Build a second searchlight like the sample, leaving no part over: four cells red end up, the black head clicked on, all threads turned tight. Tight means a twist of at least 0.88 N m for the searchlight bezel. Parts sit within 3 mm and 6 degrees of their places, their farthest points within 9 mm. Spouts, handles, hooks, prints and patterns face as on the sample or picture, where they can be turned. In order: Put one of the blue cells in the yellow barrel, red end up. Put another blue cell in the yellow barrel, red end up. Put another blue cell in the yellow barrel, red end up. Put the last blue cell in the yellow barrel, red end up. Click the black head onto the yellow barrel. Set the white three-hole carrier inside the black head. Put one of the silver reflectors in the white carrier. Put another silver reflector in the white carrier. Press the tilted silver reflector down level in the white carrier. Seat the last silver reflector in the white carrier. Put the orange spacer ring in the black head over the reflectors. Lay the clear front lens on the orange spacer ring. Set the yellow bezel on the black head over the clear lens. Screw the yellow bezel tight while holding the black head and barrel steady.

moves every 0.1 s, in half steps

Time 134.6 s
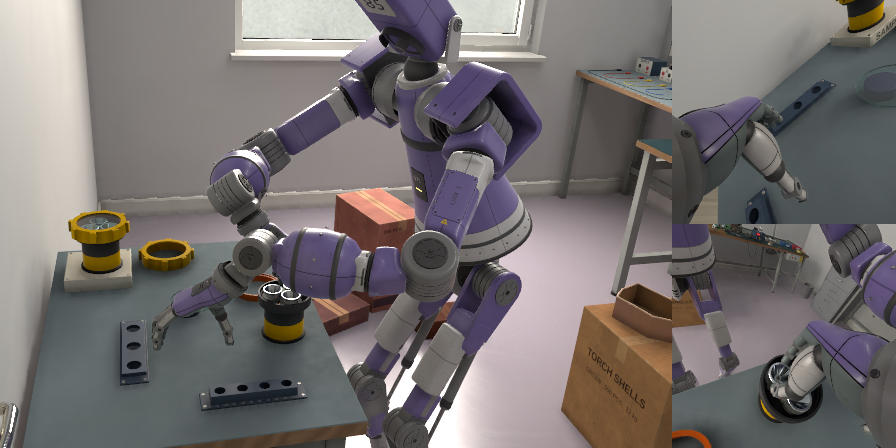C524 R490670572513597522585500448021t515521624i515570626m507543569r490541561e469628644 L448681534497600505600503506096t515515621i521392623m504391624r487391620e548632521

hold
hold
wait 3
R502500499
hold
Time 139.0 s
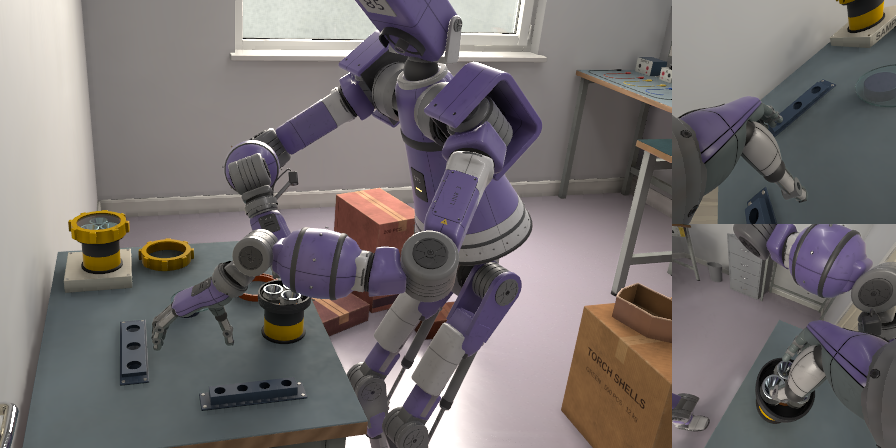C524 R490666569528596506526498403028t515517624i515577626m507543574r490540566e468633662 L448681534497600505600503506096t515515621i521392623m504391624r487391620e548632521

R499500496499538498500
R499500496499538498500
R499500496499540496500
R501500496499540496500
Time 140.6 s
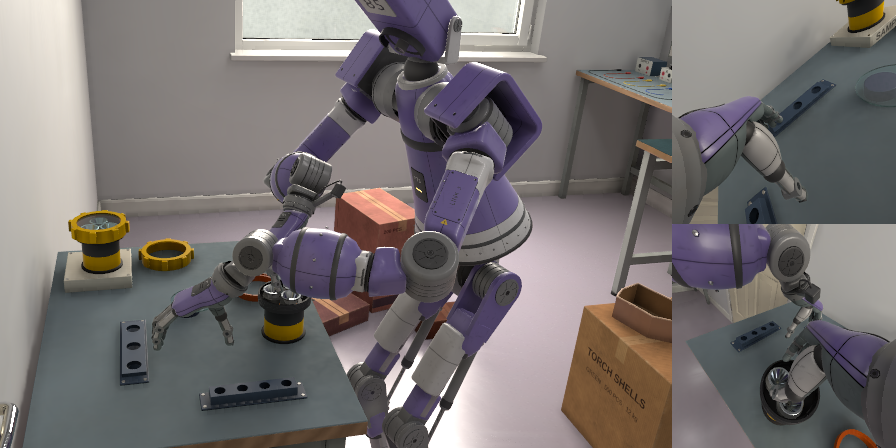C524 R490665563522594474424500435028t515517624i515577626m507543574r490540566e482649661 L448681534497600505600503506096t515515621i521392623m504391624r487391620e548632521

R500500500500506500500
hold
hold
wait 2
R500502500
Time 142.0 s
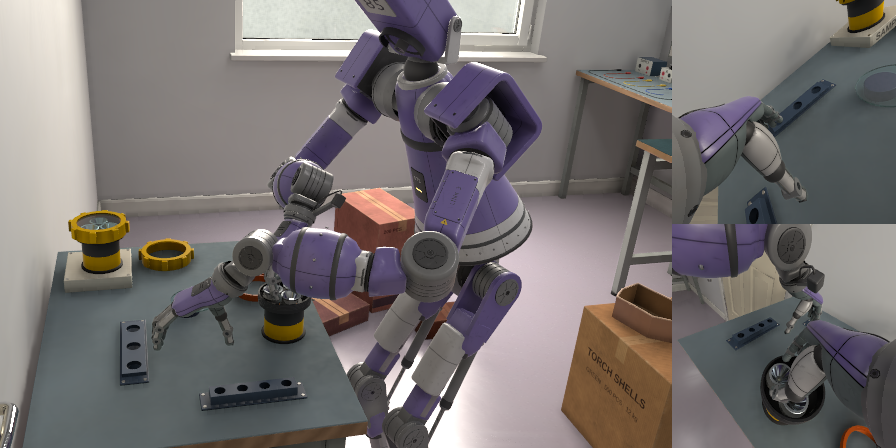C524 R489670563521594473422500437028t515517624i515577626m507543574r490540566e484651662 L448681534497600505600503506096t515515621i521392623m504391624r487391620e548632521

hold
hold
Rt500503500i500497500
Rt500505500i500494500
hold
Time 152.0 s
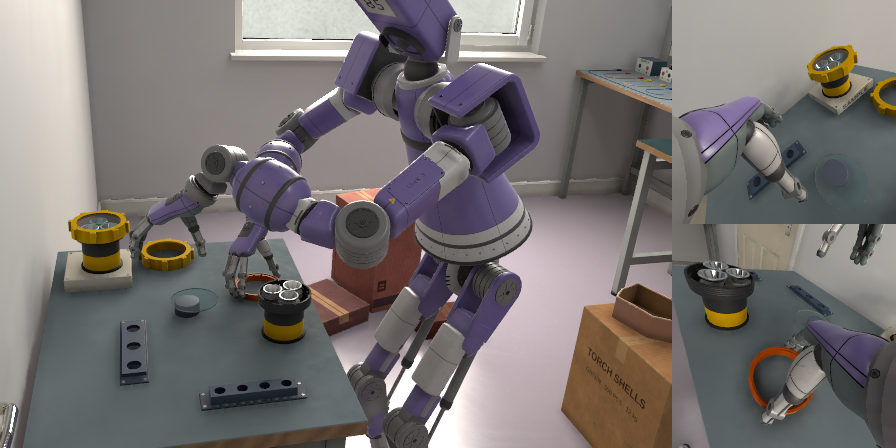C524 R469692609524595481438500422096t515487622i521604625m504604625r488599621e485634711 L430656573497600505600503506096t515515621i521392623m504391624r487391620e521627538

Rt500512503m500496501
Rt500516504i500491502m500490501r500498500
Ri500490502
Rr500497500
Rt499516504m500492500
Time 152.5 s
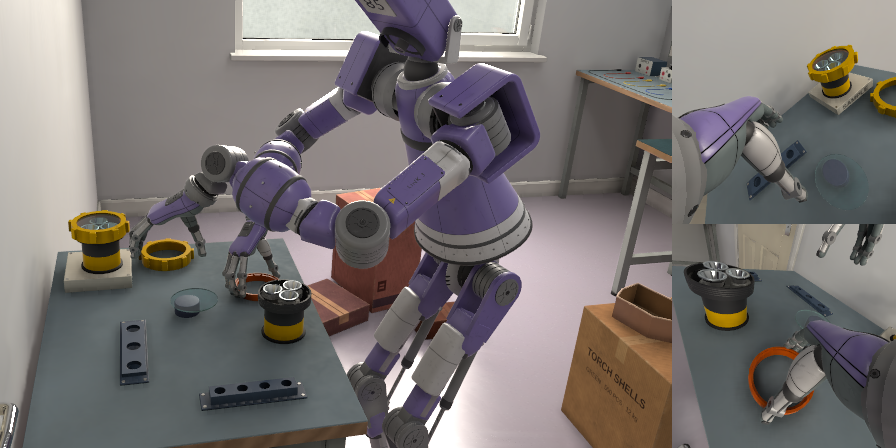C524 R469691609524595481438501422096t515487623i521602625m504602625r488598621e485634711 L430656573497600505600503506096t515515621i521392623m504391624r487391620e521627538

R500494500
R501484498
R504466491e489490499
R506448484t499513503i499493502r500498500e484488494
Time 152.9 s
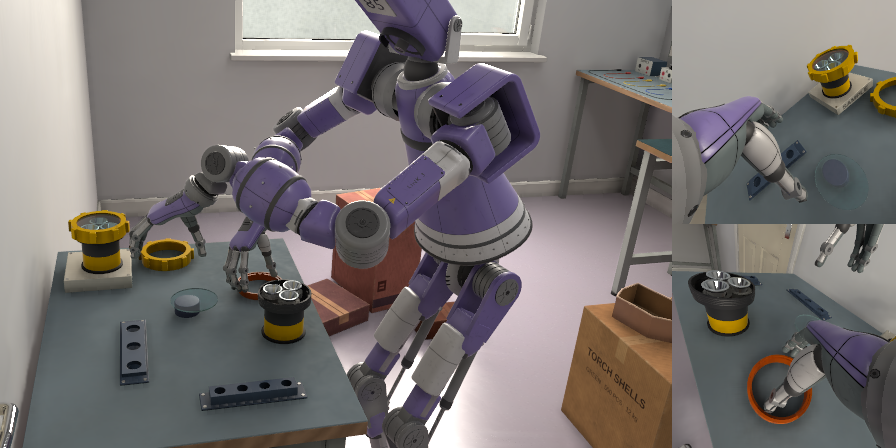C524 R470686608524595481438501422078t515501627i521594627m504595625r488596621e484633710 L430656573497600505600503506096t515515621i521392623m504391624r487391620e521627538

R509430471t500505501i500496500m500497500r500498500e478494481
R514420457e474502465
R516434457501500502500t500493497i500503498m500495500r500495500e475506461
R509470477i500501498m500495500r500495500
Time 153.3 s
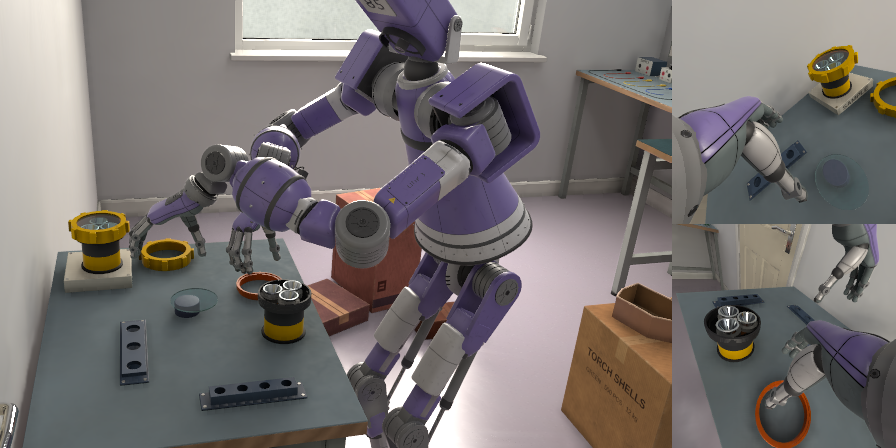C524 R473672600523595481438500422075t515502626i521593626m504591625r488593621e479632705 L430656573497600505600503506096t515515621i521392623m504391624r487391620e521627538

R502494493i500499499m500495500r500495500
Rt500500499i500496500m500495500r500495500
Rt500505500i500494500m500495500r500495500
R500500500t500506500i500494500m500495500r500495500
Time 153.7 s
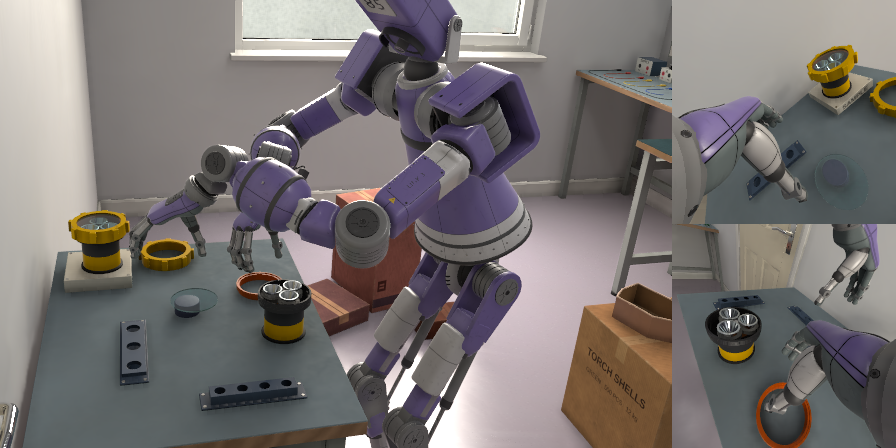C524 R473672600523595481438500422071t515500624i521588625m504585625r488587621e478633703 L430656573497600505600503506096t515515621i521392623m504391624r487391620e521627538

Rt500506500i500495500m500495500r500495500
Rt500505500i500494500m500495500r500495500
Rt500505500i500495500m500495500r500495500
Rt500506500i500495500m500495500r500495500
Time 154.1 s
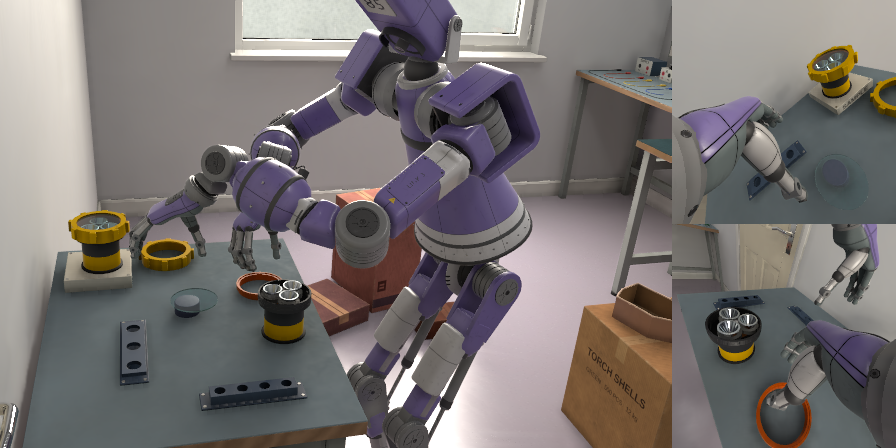C524 R473672600523595481438500422060t515506624i521582625m504580625r488581621e478633704 L430656573497600505600503506096t515515621i521392623m504391624r487391620e521627538

Rt500505500i500495500m500495500r500495500
Rt500505500i500495500m500495500r500495500
Rt500505500i500495500m500495500r500495500
Rt500505500i500495500m500495500r500495500
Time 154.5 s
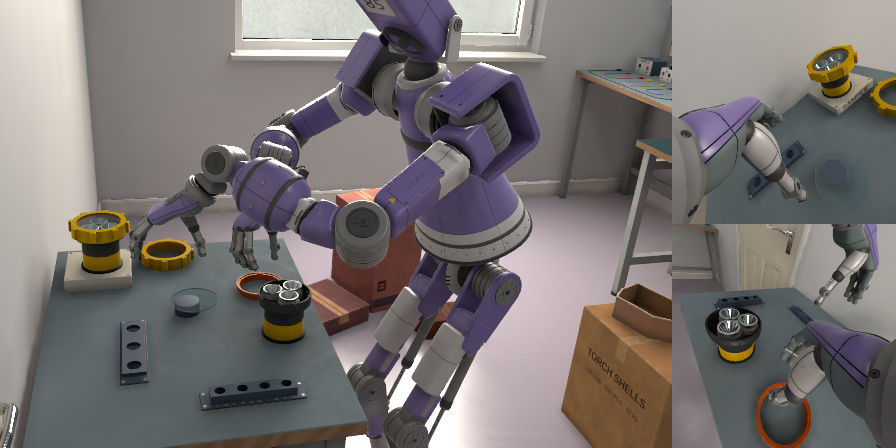C524 R473672600523595481438500422048t515512624i521576625m504574625r488575621e478633704 L430656573497600505600503506096t515515621i521392623m504391624r487391620e521627538

Rt500505500i500495500m500495500r500495500
Rt500505500i500495500m500495500r500495500
Rt500505500i500495500m500495500r500495500
Rt500505500i500495500m500495500r500495500
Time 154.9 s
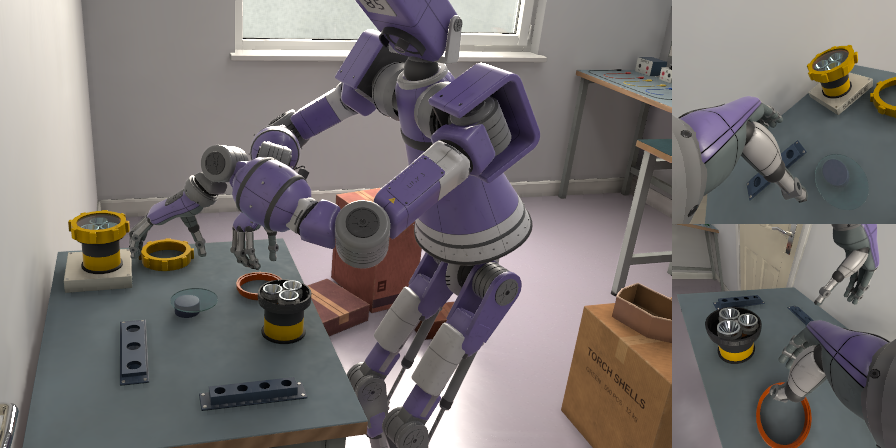C524 R473672600523595481438500422035t515518624i521569625m504567625r488568621e478633704 L430656573497600505600503506096t515515621i521392623m504391624r487391620e521627538

Rt500505500i500495500m500495500r500495500
Rt500505500i500495500m500495500r500496500
Rt500505500i500495500m500495500r500495500
Rt500505500i500495500m500495500r500495500
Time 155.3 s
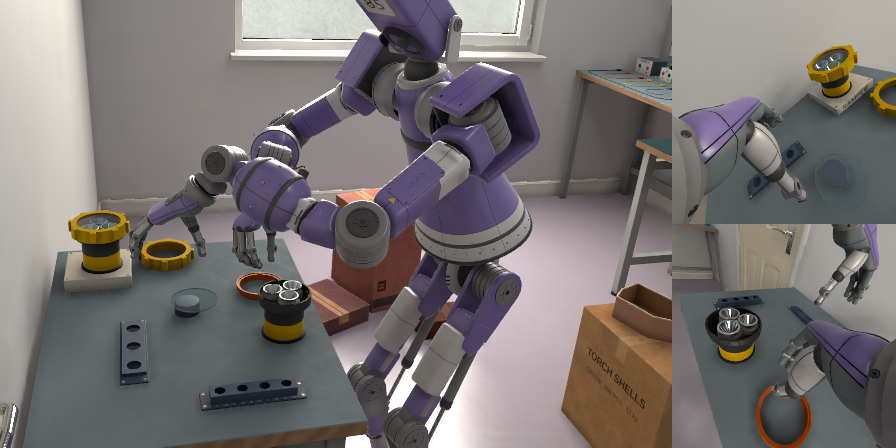C524 R473672600523595481438500422023t515524624i521563625m504561625r488563621e478633704 L430656573497600505600503506096t515515621i521392623m504391624r487391620e521627538

Rt500505500i500495500m500495500r500495500
Rt500505500i500495500m500495500r500495500
Rt500505500i500495500m500495500r500495500
Rt500505500i500495500m500495500r500495500
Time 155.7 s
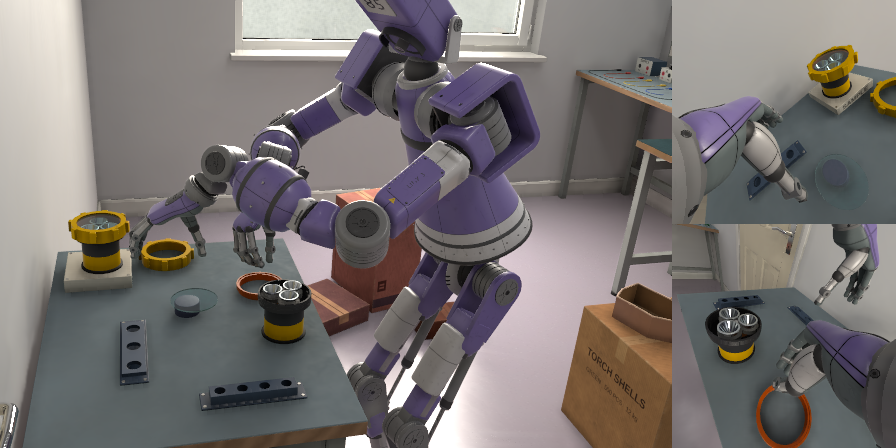C524 R473672600523595481438500422011t515530624i521557625m504555626r488557622e478633704 L430656573497600505600503506096t515515621i521392623m504391624r487391620e521627538

Rt500505500i500495500m500495500r500495500
Rt500505500i500495500r500495500
Rt500505500i500495500
Rt500502500i500502500m500507500r500506500
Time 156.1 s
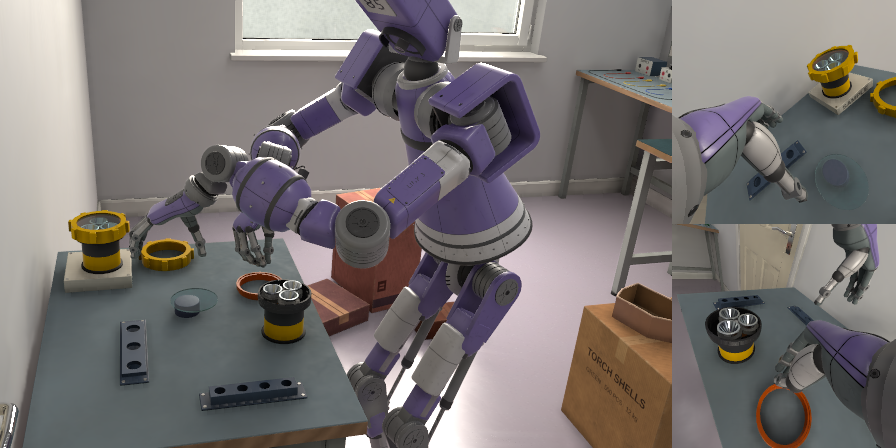C524 R473672600523595481438500422001t515536624i521552626m504551625r488551622e478633704 L430656573497600505600503506096t515515621i521392623m504391624r487391620e521627538

R499506504t500494500i500513500m500513500r500512500
R497512513t500488500i500518500m500514500r500518500
R492526525498500501500t500483500i500520500m500515500r500518500
R487536536t500482500i500519500m500517500r500518500
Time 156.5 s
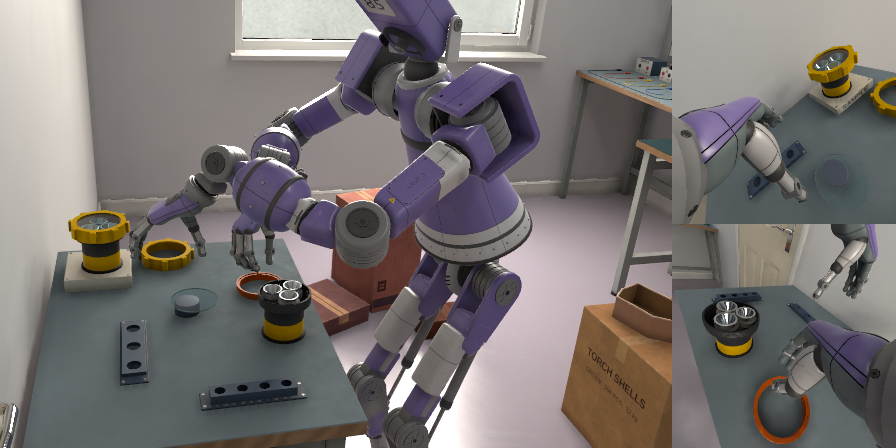C524 R471676603523595481438499422032t515523625i521571626m504568625r488571622e480632706 L430656573497600505600503506096t515515621i521392623m504391624r487391620e521627538

R486542543498502501500t500481500i500518500m500518500r500514500
R486542543496502501500t500481500i500518500m500520500r500517500
R490534534t500481500i500518500m500521500r500519500
R493522520t500482499i500517500m500521500r500518500
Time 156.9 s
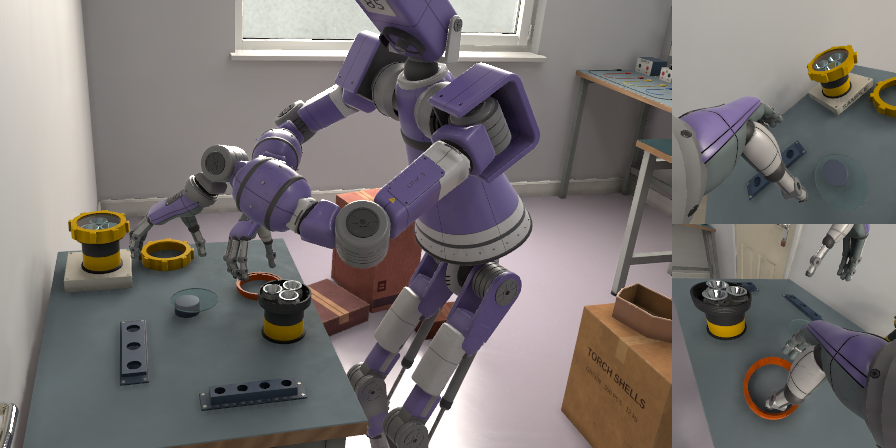C524 R469684611523595479437498422079t515500625i521594626m504593626r488593622e484629714 L430656573497600505600503506096t515515621i521392623m504391624r487391620e521627538

R496510509t500482497i500517497m500520498r500517498
Rt500483494i500517494m500518495r500519495
Ri500512494
R500500500t500493496
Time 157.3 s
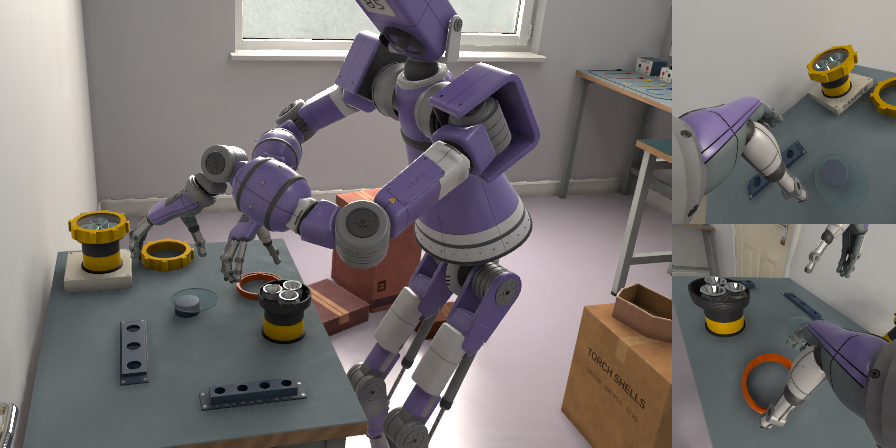C524 R468684612523595479437498422096t515482620i521612621m504613622r488612618e484629715 L430656573497600505600503506096t515515621i521392623m504391624r487391620e521627538

hold
hold
hold
R502504499
R504510499
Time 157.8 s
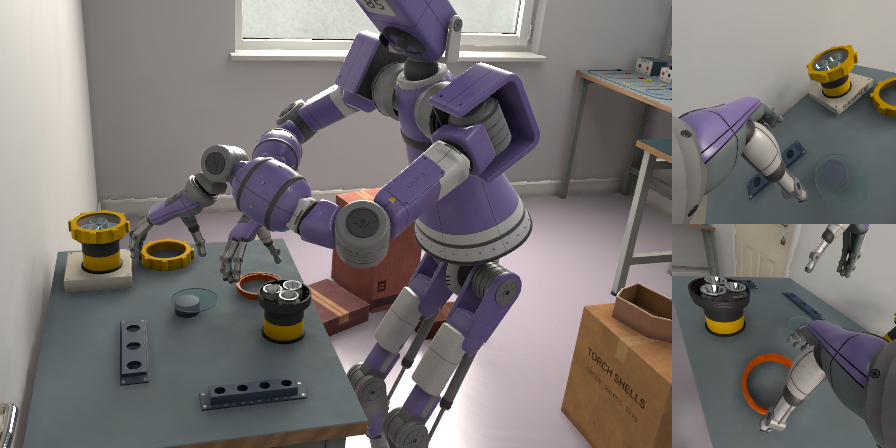C524 R469685612523595479437498422096t515480618i521614619m504614621r488615617e484629715 L430656573497600505600503506096t515515621i521392623m504391624r487391620e521627538

R508520498
R509524496
R509528494
R507524494t500503502i500498502m500497502r500497502
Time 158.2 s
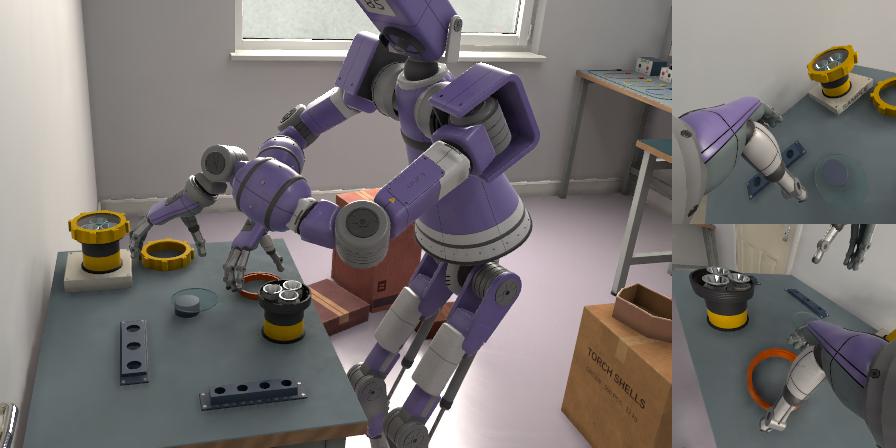C524 R470690611523595479437498422096t515480618i521614619m504614621r488615617e486632714 L430656573497600505600503506096t515515621i521392623m504391624r487391620e521627538

R503518497t500505503i500496503m500495503r500495503
R502510499t500505503i500495503m500494503r500495503
Rt500505503i500493504m500494503r500495503
Rt500505502i500493503m500495502r500495502
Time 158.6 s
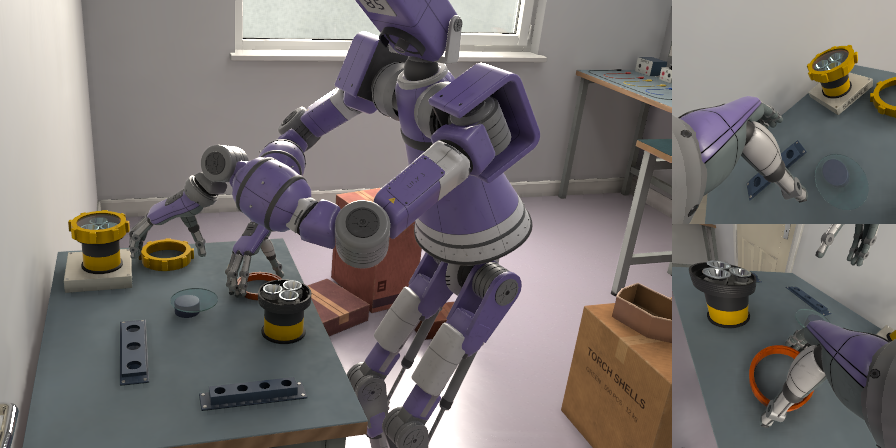C524 R471692611523595479437498422096t515485622i521608623m504608625r488609621e487633713 L430656573497600505600503506096t515515621i521392623m504391624r487391620e521627538

Rt500506502m500495501r500495501
Rt500506502i500496502m500495500r500494500
Rt500500501i500501499m500495500r500495500
Rt500502501i500499500m500499500
